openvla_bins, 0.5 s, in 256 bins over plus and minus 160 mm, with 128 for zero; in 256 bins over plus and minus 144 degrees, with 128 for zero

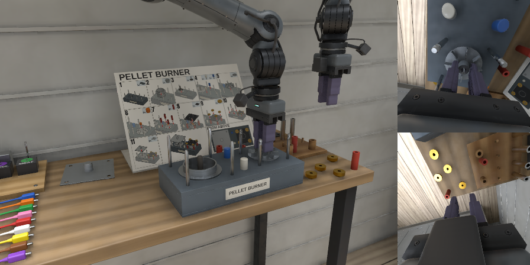R 356 -92 848, 3 95 31, -28 -29 91, 25. L 168 32 792, 3 95 31, -46 -26 85, 23. Base. Camera 373, -3 -95 -31

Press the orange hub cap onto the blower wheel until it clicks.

118 134 133 128 128 128 81 126 115 123 128 128 128 98 128 128 128
